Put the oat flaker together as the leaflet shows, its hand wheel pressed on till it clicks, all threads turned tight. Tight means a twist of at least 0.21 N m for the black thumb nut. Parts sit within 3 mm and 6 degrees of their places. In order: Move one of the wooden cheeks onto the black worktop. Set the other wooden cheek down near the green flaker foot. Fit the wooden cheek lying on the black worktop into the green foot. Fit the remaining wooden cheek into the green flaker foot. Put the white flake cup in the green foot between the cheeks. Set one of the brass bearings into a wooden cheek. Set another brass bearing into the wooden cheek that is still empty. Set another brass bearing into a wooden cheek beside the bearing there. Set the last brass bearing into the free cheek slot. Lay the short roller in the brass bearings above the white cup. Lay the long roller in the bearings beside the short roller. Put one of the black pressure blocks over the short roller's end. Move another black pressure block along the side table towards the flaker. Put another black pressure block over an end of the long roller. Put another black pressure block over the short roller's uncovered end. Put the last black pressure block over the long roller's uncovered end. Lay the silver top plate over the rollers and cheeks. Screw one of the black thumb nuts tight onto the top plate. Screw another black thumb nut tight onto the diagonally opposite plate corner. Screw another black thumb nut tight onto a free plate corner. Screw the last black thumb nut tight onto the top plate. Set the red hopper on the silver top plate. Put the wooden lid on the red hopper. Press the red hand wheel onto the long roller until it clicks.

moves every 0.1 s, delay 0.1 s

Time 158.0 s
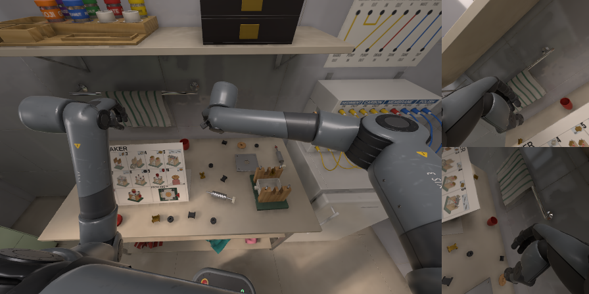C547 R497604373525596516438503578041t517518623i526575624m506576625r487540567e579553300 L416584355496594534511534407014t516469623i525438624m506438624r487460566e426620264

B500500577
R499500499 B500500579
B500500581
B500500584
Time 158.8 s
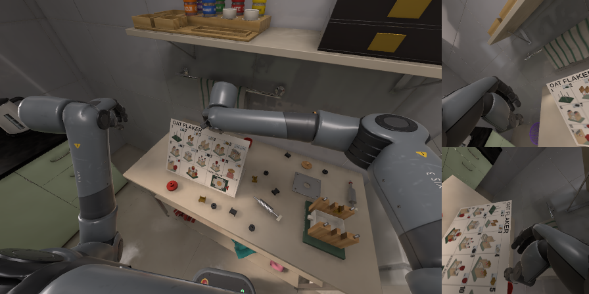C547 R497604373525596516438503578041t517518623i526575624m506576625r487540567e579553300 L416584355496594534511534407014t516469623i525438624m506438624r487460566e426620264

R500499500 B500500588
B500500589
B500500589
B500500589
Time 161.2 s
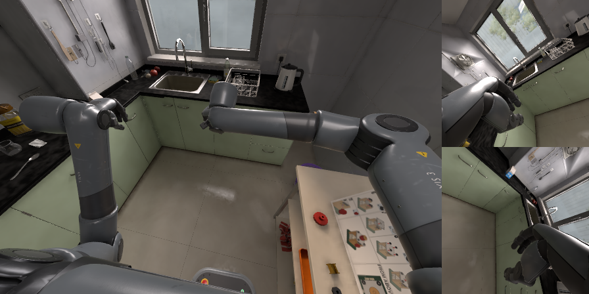C547 R497604373525596516438503578041t517518623i526575624m506576625r487540567e579553300 L416584355496594534511534407014t516469623i525438624m506438624r487460566e426620265

B500500529
R501500500 L501499500 B500500525
B500500520
L501500500 B500500515
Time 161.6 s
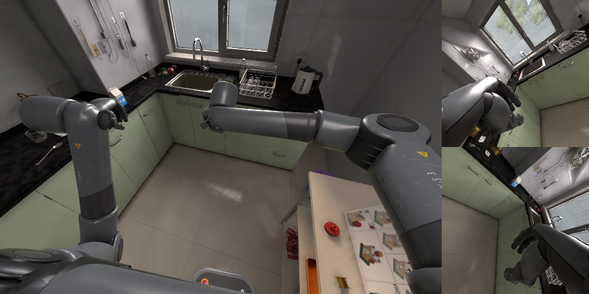C547 R497604373525596516438503578041t517518623i526575624m506576625r487540567e579553300 L416584355496594534511534407014t516469623i525438624m506438624r487460566e426620265

R502500500 L502500500500501500500 B500500510
hold
B502500500
B507500497
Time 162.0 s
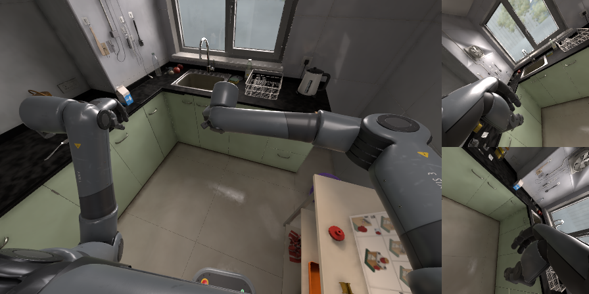C547 R498604373525596516438503578041t517518623i526575624m506576625r487540567e579553300 L416584355496594534511534407014t516469623i525438624m506438624r487460566e426620265

L500500501 B514500493
B523500489
B531500486
B537500483
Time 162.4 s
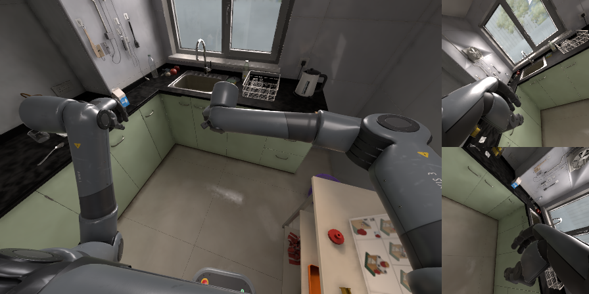C547 R498604373525595517438502578041t517518623i526575624m506576625r487540567e579553301 L416584355496594534511534407014t516469623i525438624m506438624r487460566e426620266

B543499480
L501500501 B549499478
R501500500 B555499477
B560499476
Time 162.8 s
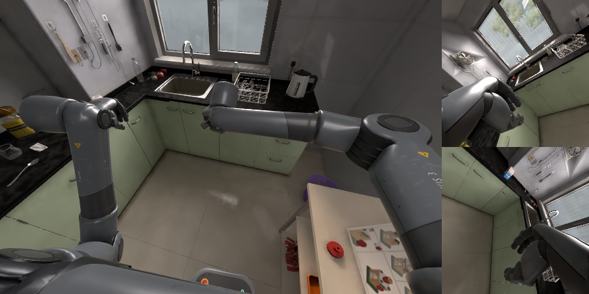C547 R498604373525596516438502578041t517518623i526575624m506576625r487540567e579553301 L416584355496594534511534407014t516469623i525438624m506438624r487460566e426620266

L501501502 B563498473
R501502502499501500500 B566498472
B568498472
R501499500 B569498472
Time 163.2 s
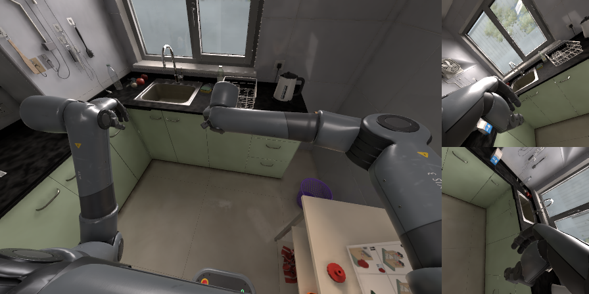C547 R498604373525596515439503579041t517518623i526575624m506576625r487540567e579553300 L416584355496594534511534407014t516469623i525438624m506438624r487460566e426620265

B569498471
B568498472
B567498473
B564498474
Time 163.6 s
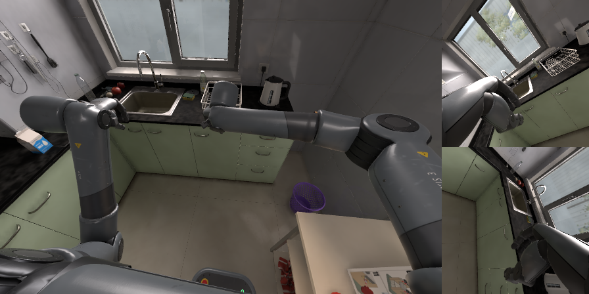C547 R498604373525596515439503579041t517518623i526575624m506576625r487540567e579553300 L417584355496594534511534407014t516469623i525438624m506438624r487460566e426619265

B561499475
B557499477
B550499479
B545499480
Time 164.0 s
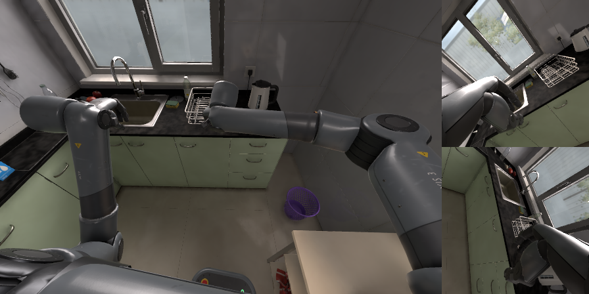C547 R498604373525596515439503579041t517518623i526575624m506576625r487540567e579553299 L416584355496594534511534407014t516469623i525438624m506438624r487460566e426619264

B539499484
R499499497 L499499497 B533499487
R499499498 B526499490
L499499498 B517500494
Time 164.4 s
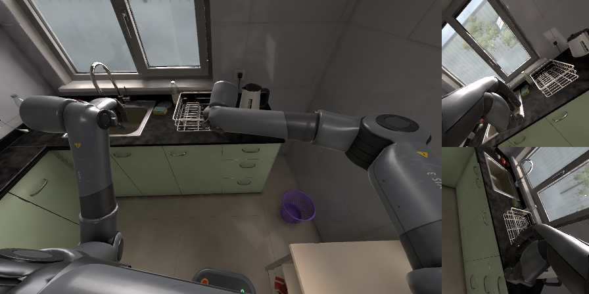C547 R497604373525596515439503579041t517518623i526575624m506576625r487540567e578553299 L416584355496594534511534406014t516469623i525438624m506438624r487460566e426619264

B509500497
hold
hold
hold
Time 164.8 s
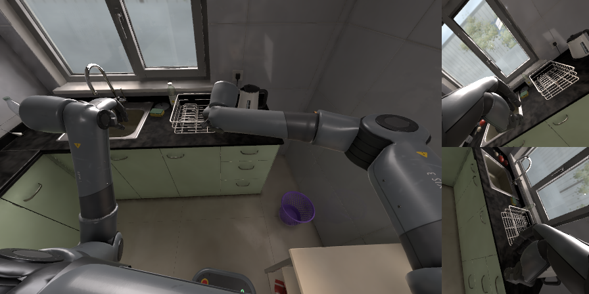C547 R497604373525596515439503579041t517518623i526575624m506576625r487540567e579553300 L416584355496594534511534407014t516469623i525438624m506438624r487460566e426620265

hold
hold
hold
hold
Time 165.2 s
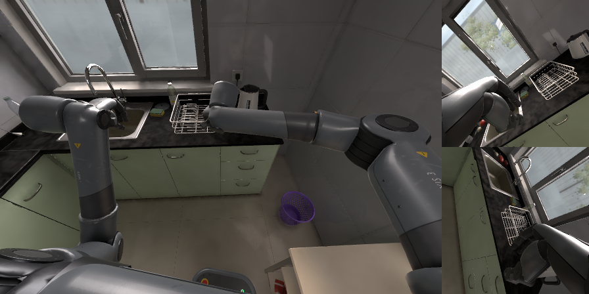C547 R497604373525596515439503579041t517518623i526575624m506576625r487540567e579553300 L416584355496594534511534407014t516469623i525438624m506438624r487460566e426619264

hold
R498492502497503500500t500498500i500503500m500503500
R496483507493506500500t500495500i501506500m500506500
R492473512489509499500m500505500
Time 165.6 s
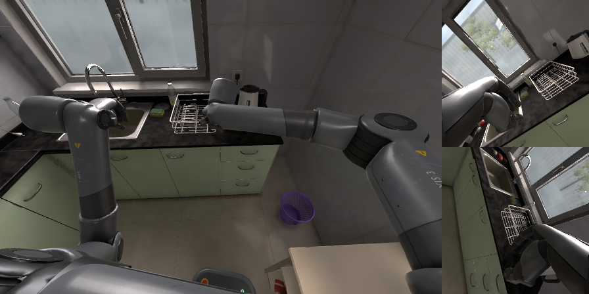C547 R497601374525596510442507581046t517516623i526578624m506578625r487540567e575551301 L416584355496594534511534407014t516469623i525438624m506438624r487460566e426620265

R489466514487511499500
R488462514486512499500
R489463513486512499500
R492470510488510500500
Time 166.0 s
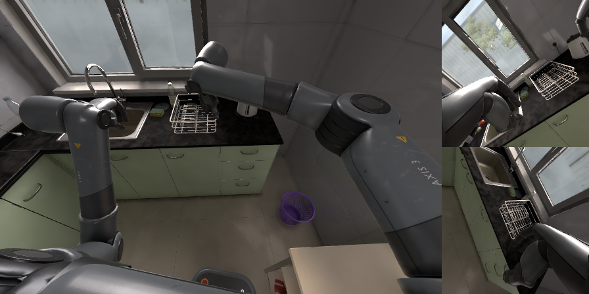C547 R492586379527595485457526586052t517513623i527581624m506581625r487540567e555543302 L416584355496594534511534407014t516469623i525438624m506438624r487460566e426620265

R495478507492507500500
R499488504496504500500
R501496502
hold
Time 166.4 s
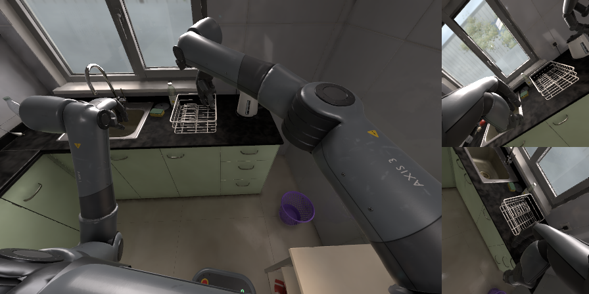C547 R491580380525594475462533586052t517513623i527581624m506581625r487540567e542539300 L416584355496594534511534407014t516469623i525438624m506438624r487460566e426620265

hold
hold
hold
hold
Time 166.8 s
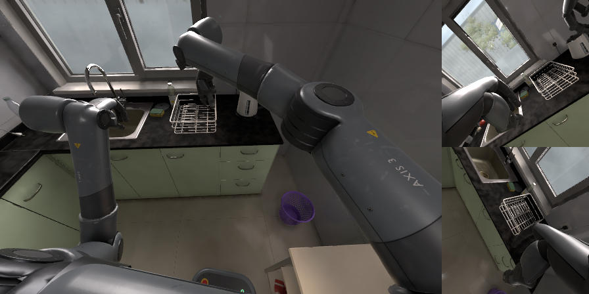C547 R491580381525594476462533587052t517513623i527581624m506581625r487540567e542539300 L416584355496594534511534407014t516469623i525438624m506438624r487460566e426620265

R501502500
R503506501500502501500
R505511502499503502500e505511502
R507515503499504503500e508517503
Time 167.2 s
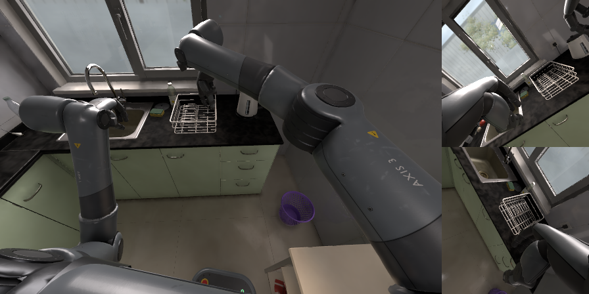C547 R492582381523594475464532587052t517513623i527581624m506581625r487540567e544541301 L416584355496594534511534407014t516469623i525438624m506438624r487460566e426620265

R509518504499506504500e510524503
R513520506500508505500e513527504
R518522507500510506500e517530502
R526523509500513507500e518535500
